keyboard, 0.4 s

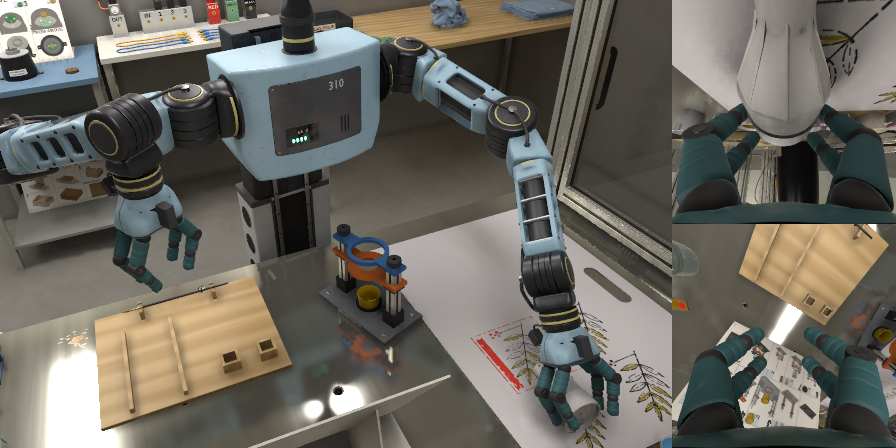R -268 490 606, 0 100 0, 60 0 80, 41, tips 19 -28 131, 19 29 131, -19 29 131, -19 -28 131. L 363 741 528, 21 77 -61, 95 0 33, 63, tips 19 39 132, 19 -40 131, -19 -36 131, -19 35 131. Base. Camera 794, -2 57 82, 100 4 0

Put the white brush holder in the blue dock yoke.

R> x1 L> a2 r46 w9 i8 j2 x16 thumb 0 -3 -1 index 0 3 -1 middle 0 3 -1 ring 0 -3 -1
